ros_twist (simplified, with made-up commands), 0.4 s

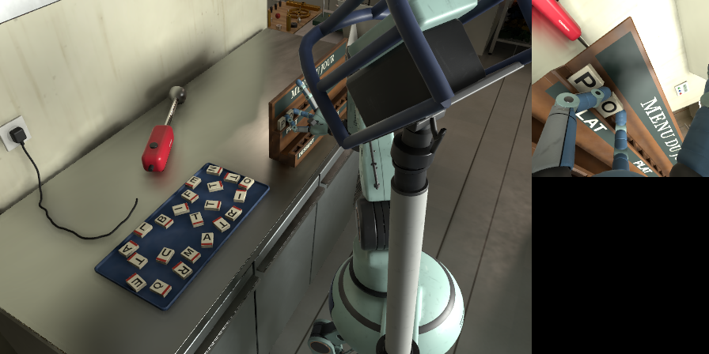R 310 -493 160, 96 -29 2, -26 -84 48, 93, tips 0 -24 146, 98 57 127, -23 14 147. Base. Camera 24 723 971, 22 -72 -66, -96 -29 -1

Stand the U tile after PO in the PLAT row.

twist: {linear: {x: 0.000, y: 0.000, z: 0.000}, angular: {x: 0.00, y: 0.00, z: 0.00}}
gripper: {position: 0.103}
thumb: {thumb_x: 0.000, thumb_y: 0.005, thumb_z: 0.000}
index: {index_x: 0.000, index_y: 0.000, index_z: 0.000}
middle: {middle_x: 0.004, middle_y: -0.005, middle_z: 0.001}
cmd_vel: {linear: {x: 0.000, y: 0.000}, angular: {z: 0.000}}
